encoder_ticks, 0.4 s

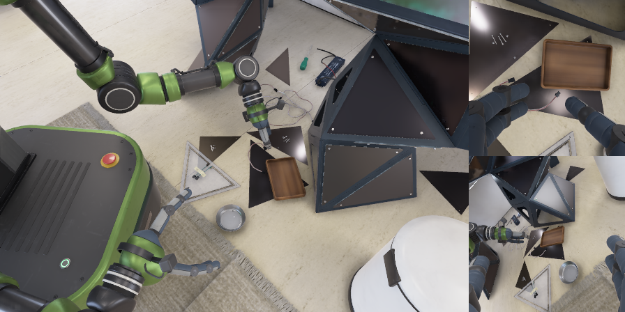R joints 11 -20 118 92 -89 53, 431 -66 345, 60 67 -43, 40 -72 -57, 126, tips 0 -75 146, 12 74 147, -12 74 147. L joints 27 10 78 48 -87 68, 556 349 138, 30 -2 -96, 22 -97 9, 40, tips 0 29 145, 12 -28 146, -12 -28 147. Torso joints 11. Camera 542 -290 906, -9 59 -81, 99 11 -2
2172,1817,3391,3093,1037,2655,126,0,-75,146,12,74,147,-12,74,147,2356,2160,2939,2591,1063,2822,40,0,29,145,12,-28,146,-12,-28,147,11

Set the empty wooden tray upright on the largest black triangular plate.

done
